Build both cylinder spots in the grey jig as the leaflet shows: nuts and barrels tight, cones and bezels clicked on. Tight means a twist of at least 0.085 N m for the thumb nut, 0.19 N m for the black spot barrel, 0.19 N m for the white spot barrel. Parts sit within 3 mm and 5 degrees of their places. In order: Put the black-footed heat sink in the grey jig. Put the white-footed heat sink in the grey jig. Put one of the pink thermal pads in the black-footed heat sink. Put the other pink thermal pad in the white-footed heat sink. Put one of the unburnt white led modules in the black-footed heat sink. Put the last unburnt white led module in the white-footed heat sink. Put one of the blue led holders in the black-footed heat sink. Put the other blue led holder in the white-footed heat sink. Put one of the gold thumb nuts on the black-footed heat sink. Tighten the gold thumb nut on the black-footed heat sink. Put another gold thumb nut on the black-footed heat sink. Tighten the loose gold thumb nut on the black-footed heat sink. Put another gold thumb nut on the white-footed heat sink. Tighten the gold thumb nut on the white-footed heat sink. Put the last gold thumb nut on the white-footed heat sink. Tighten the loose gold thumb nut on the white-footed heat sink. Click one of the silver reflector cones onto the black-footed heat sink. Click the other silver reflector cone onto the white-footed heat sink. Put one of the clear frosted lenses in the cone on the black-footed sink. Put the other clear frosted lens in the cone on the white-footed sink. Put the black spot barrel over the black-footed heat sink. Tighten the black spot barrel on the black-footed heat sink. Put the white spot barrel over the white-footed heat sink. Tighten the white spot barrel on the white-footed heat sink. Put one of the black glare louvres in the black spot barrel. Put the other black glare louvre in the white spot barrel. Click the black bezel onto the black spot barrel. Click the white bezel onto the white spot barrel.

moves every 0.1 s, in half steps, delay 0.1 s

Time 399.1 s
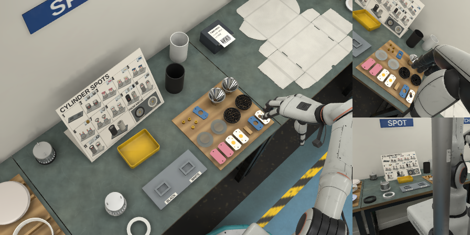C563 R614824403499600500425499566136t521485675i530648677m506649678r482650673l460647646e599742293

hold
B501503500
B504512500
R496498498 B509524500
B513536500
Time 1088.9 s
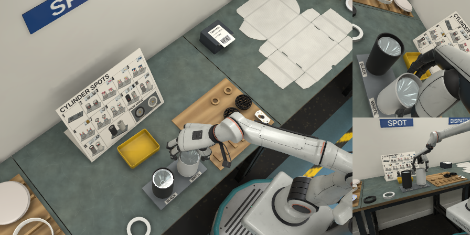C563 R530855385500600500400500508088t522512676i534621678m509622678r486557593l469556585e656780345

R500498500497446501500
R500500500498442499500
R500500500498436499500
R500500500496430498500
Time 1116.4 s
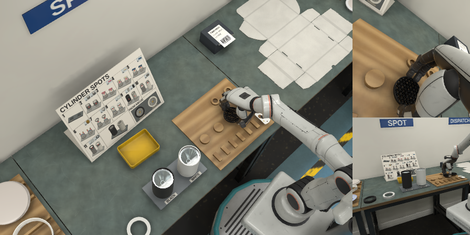C563 R580884447500600500442500582069t521521676i534611678m509612678r486558586l470557578e648779339

Rr499501496l500501497
R500500500
hold
Rr500502498l500501498
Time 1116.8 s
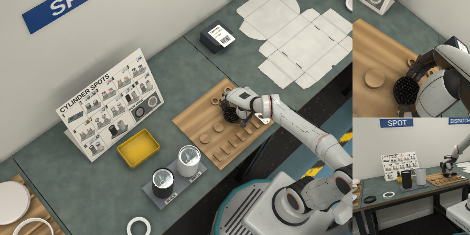C563 R580884447500600500442500582069t521521676i534611678m509612678r486559582l469558574e648779340

hold
hold
R500488500
R499472497
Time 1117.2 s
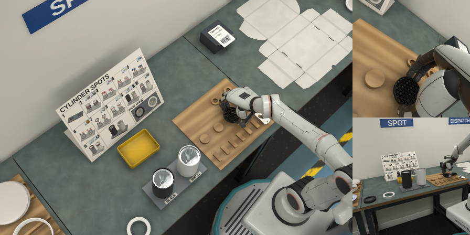C563 R580884447500600500442500582069t521521676i534611678m509612678r486560580l469560572e648779340

R494454493500496500500
R489440486500490500500
R475430473500484500500
R462428458500482500500
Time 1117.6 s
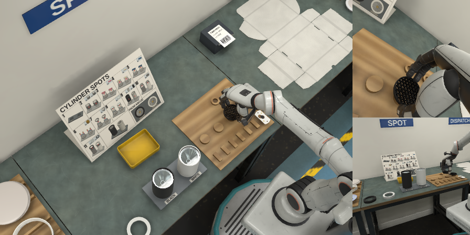C563 R578873445500600501438499579069t521521676i534611678m509612678r486560580l469560572e651780336

R451434444498482499500
R444440436497480501500
R439446432497480501500
R437452431497480501500
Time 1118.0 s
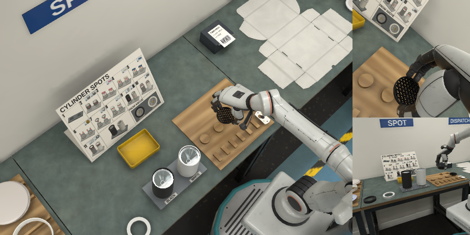C563 R567859432500600501428499569069t521521676i534611678m509612678r486560580l469560572e657782332

R436460428497480501500
R433464427497480501500
R433468427497480501500
R433470427497480501500
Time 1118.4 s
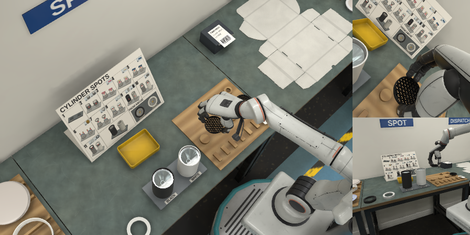C563 R553850417501600502418500558069t521521676i534611678m509612678r486560580l469560572e662782334

R432472424497480501500
R433476422497480501500
R433480422496480503500
R430480423496480503500
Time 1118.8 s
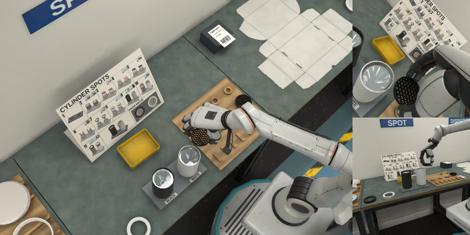C563 R539845400501600502411500545069t521521676i534611678m509612678r486560580l469560572e662781341

R430484423496482500500
R430486423497482501500
R429490421496480503500
R431492421496480503500
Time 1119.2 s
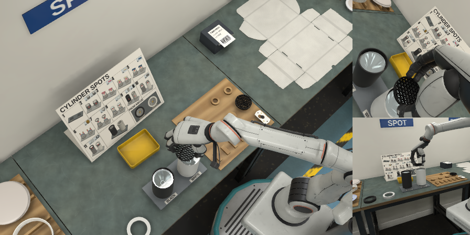C563 R523841383502600501405501533069t521521676i534611678m509612678r486560580l469560572e656779347

R434498428496480503500
R441502433497482501500
R451508444497486501500
R460514457498488504500
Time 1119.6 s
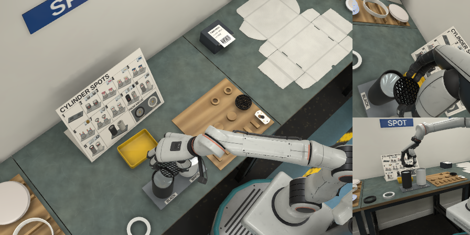C563 R509841368502600501402502519069t521521676i534611678m509612678r486560580l469560572e645778351

R475518473498492504500
R488518483496494503500
R496510494
R500502500499500502500
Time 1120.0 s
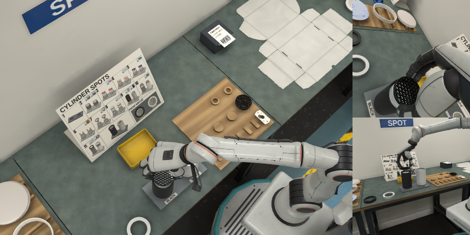C563 R504845362501600500401501513069t521521676i534611678m509612678r486560580l469560572e640778352

hold
hold
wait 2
R504498502
hold
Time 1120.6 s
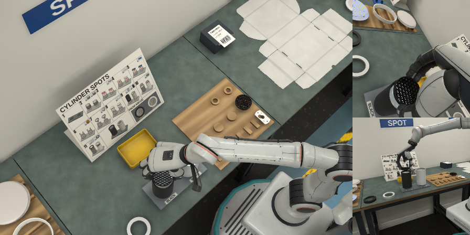C563 R504845362501600500401501514069t521521676i534611678m509612678r486560580l469560572e640778352

hold
hold
R503506504489500499500
R504514506479500501500
R503516508479500503500
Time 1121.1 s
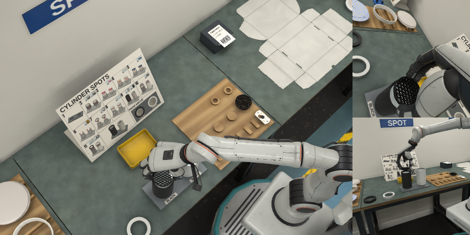C563 R504845362501600497401501514069t521521676i534611678m509612678r486560580l469560572e640778352

R501516507481500502500
R500512504488500501500
R502510501
R504504502
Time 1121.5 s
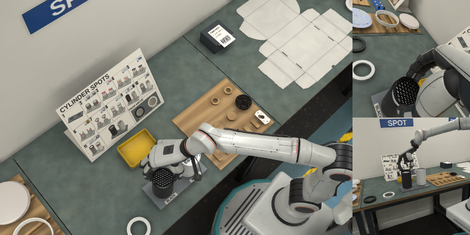C563 R504849363500599484401502513069t521521676i534611678m509612678r486560580l469560572e639778352

R505500504
R504500506
Rt501508499i499496500m500497500
R503500504t500503500i500499500m500499500
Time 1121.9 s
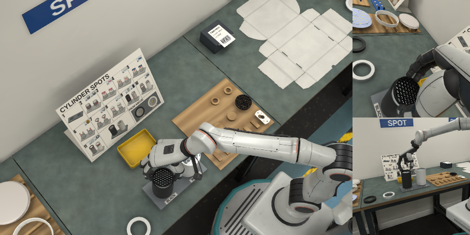C563 R504849363499599484401501513069t521521676i534611678m509612677r486560580l469560572e639778352

Rt500499500i500501500m500501500
Ri500501500m500501500
Rt500498500i500502500m500502500
hold
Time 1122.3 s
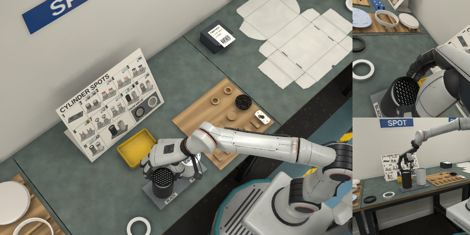C563 R504849364500599484401502513072t521520676i534613678m509613678r486560580l469560572e639778352

Rt500498500i500502500m500502500
R502494501t500497500i500503500m500503500
R502490501i500503500m500502500r500499502l500499502
R502488501l500498505
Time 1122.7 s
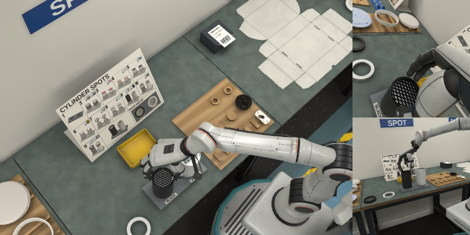C563 R504849364500599484401502513077t521517677i534615678m509616678r486560580l469560572e639778352

R502486501r500498508l501496506
Rl501498507
Rr500499504
Rr500500503l500501504
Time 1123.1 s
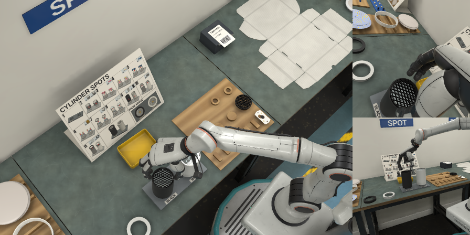C563 R505847364500599484401502513080t521516677i534617678m509617678r486558587l469556579e639778352

Rr500500503l501500502
R504496502t500498500i500503500m500503500l501500502
R508488506500502500500t500496500i499504500m500505500r500500503l501499502
R514480513500506500500
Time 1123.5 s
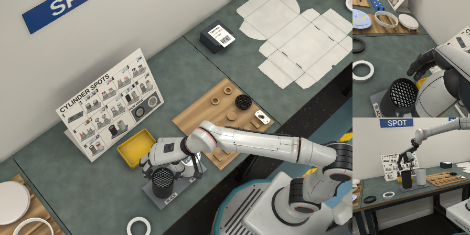C563 R505847364500599484401502513081t521515677i534618678m509617678r486558591l470556583e639778352

R527480528502512501500r500499502
R541484544503516499500i500501500
R554490558503518499500
R565498570503520499500
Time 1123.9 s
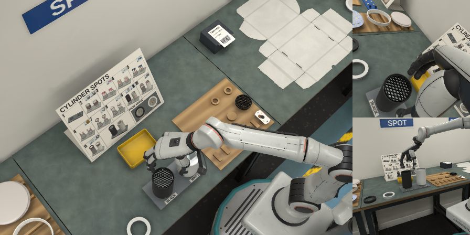C563 R510843370498599485402502521088t521512677i533621678m509621678r486557593l470555585e644778351

R569504574505522498500
R571508575505524498500
R571510575504524497500
R571512575504524495500
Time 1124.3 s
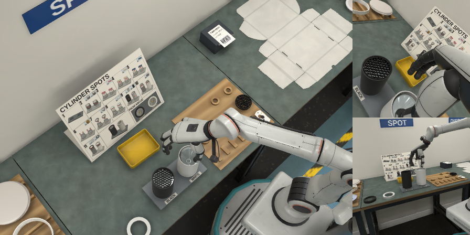C563 R524844385496599487407501537088t521512677i533621678m509621678r486557593l470555585e655779346

R570516577506524496500
R568516576506524496500
R569518574504524495500
R569520574504524495500
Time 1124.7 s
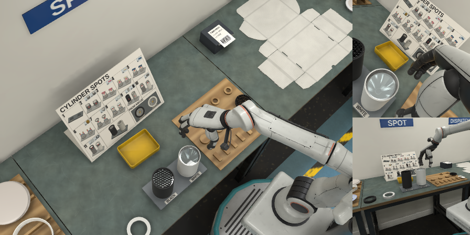C563 R539847402494599490416501554088t521512677i533621678m509621678r486557593l470555585e661781340

R569522574504524495500
R568522576504524495500
R566524575504524495500
R567524573507524494500
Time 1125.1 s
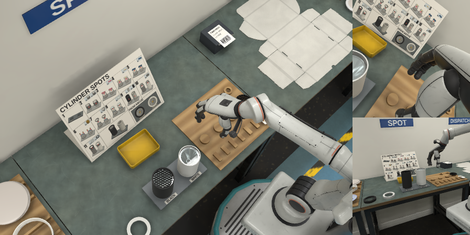C563 R554852418494600492427501568088t521512677i533621678m509621678r486557593l470555585e661782334

R569526574505524494500
R566526575504524495500
R566528575504524495500
R567530573505524494500
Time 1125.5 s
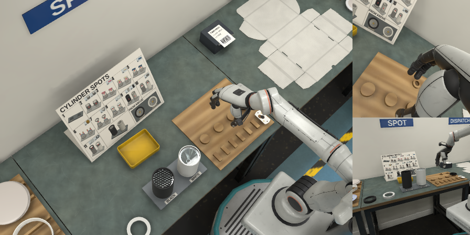C563 R568858435495600495441501580088t521512677i533621678m509621678r486557593l470555585e656782332

R566532572505524494500
R566534572504524495500
R561536568504524495500
R555536561504522495500
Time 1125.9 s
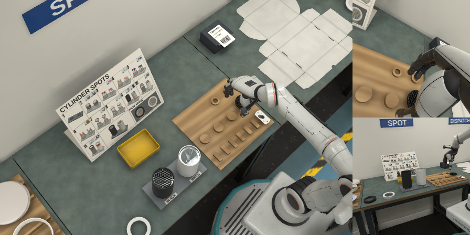C563 R583864451497600497456501590088t521512677i533621678m509621678r486557593l470555585e650780335

R545534550504518495500
R535532538504514495500
R522526524504510495500
R512520512504508497500
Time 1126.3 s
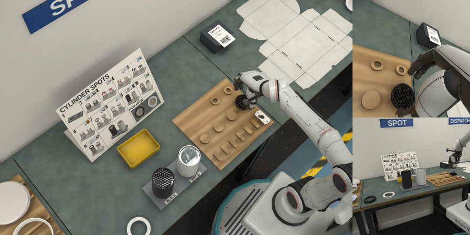C563 R593872462499600499469501595088t521512677i533621678m509621678r486557593l470555585e646779341

R506512505
hold
R500500500
hold
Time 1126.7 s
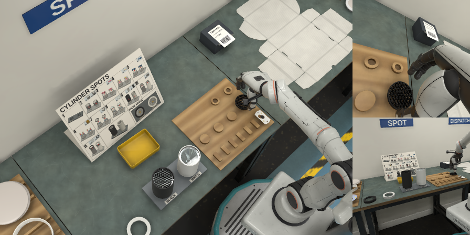C563 R595875464500600500473500596088t521512677i533621678m509621678r486557593l470555585e645779343

R500502500
R500512500
R500524500
R500532500
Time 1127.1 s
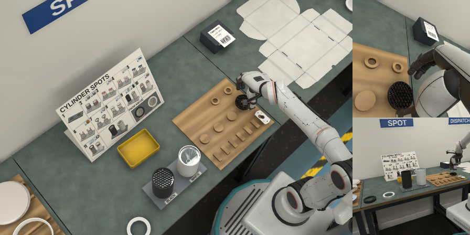C563 R595876464500600500472500596088t521512677i533621678m509621678r486557593l470555585e645779343

R501534498
R501526498
R500516500500500500500
R500508500
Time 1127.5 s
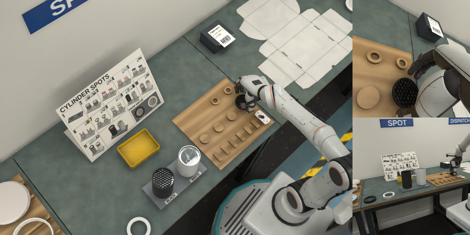C563 R594883464500600500472500596088t521512677i533621678m509621678r486557593l470555585e644778346

hold
hold
Rt500503500i500497500m500497500
Rt500509500i500492500m500492500
